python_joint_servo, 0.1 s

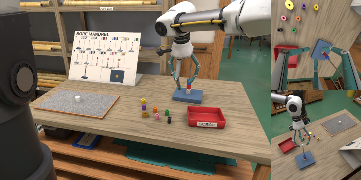R joints 31 52 -57 104 36 -74 69, 570 -342 871, 30 -11 -95, 89 -33 32, 52, tips 0 -32 199, 28 16 199, -29 16 199. Torso joints 528. Camera -213 -248 1210, 89 12 -43, 13 -99 -2
arm.servo_j([0.543, 0.903, -1.003, 1.807, 0.631, -1.285, 1.197])
arm.gripper.move(0.052)
arm.move_thumb(0.000, -0.032, 0.199)
arm.move_index(0.028, 0.016, 0.199)
arm.move_middle(-0.029, 0.016, 0.199)
torso.move(0.528)

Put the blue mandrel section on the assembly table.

arm.servo_j([0.585, 0.890, -0.989, 1.720, 0.652, -1.254, 1.129])
arm.move_thumb(0.000, -0.033, 0.199)
arm.move_index(0.028, 0.017, 0.199)
arm.move_middle(-0.029, 0.017, 0.199)
